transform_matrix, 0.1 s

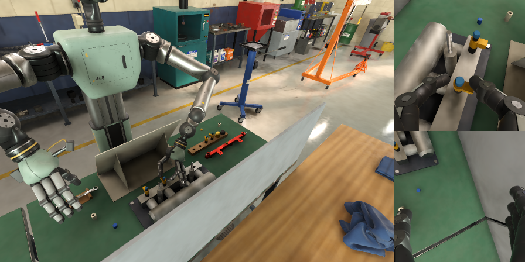R 578 -317 351, 42 27 -87, 90 -26 36, 126, tips 0 -75 145, 23 74 147, 0 74 147, -23 74 147. L 514 9 116, 23 -72 -66, -96 -29 -1, 25, tips 0 22 145, 23 -103 129, 0 -20 146, -23 -102 130. Base. Camera 1022 -284 833, -58 54 -61, 65 76 5
right matrix: 0.131 0.897 0.421 0.578 0.927 -0.262 0.270 -0.317 0.352 0.355 -0.866 0.351; gripper: 0.126; thumb: 0.000 -0.075 0.145; index: 0.023 0.074 0.147; middle: 0.000 0.074 0.147; ring: -0.023 0.074 0.147
left matrix: 0.183 -0.957 0.227 0.514 -0.630 -0.291 -0.720 0.009 0.754 -0.011 -0.656 0.116; gripper: 0.025; thumb: 0.000 0.022 0.145; index: 0.023 -0.103 0.129; middle: 0.000 -0.020 0.146; ring: -0.023 -0.102 0.130
base: 0.000 0.000 0.000

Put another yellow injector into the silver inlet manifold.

right matrix: 0.131 0.897 0.421 0.578 0.927 -0.262 0.269 -0.317 0.352 0.355 -0.866 0.351
left matrix: 0.050 -0.971 0.233 0.520 -0.692 -0.202 -0.693 0.014 0.720 -0.127 -0.682 0.147; gripper: 0.028; thumb: 0.000 0.024 0.145; middle: 0.000 -0.022 0.146; ring: -0.023 -0.102 0.129
